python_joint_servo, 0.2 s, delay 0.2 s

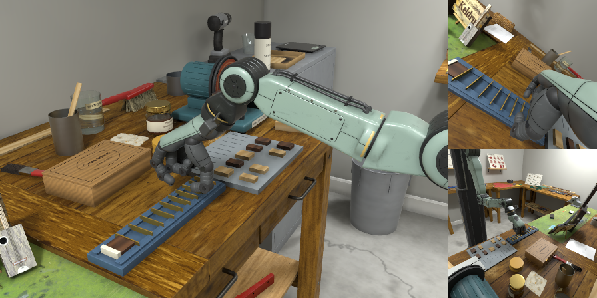R joints -6 10 97 0 -70 4, 644 84 44, 0 4 -100, 100 5 0, 24, tips 22 26 129, 22 87 131, 8 53 89, -13 48 79. Torso joints 770. Base. Camera 151 649 463, 52 -75 -41, -83 -56 -2
arm.servo_j([-0.110, 0.173, 1.693, -0.005, -1.217, 0.072])
arm.gripper.move(0.024)
arm.move_thumb(0.022, 0.026, 0.129)
arm.move_index(0.022, 0.087, 0.131)
arm.move_middle(0.008, 0.053, 0.089)
arm.move_ring(-0.013, 0.048, 0.079)
torso.move(0.770)
base.move(0.000, 0.000, 0.000)

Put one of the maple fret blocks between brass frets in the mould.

arm.servo_j([0.104, 0.184, 1.681, 0.111, -1.231, -0.155])
arm.gripper.move(0.025)
arm.move_middle(0.008, 0.053, 0.090)
arm.move_ring(-0.013, 0.049, 0.079)
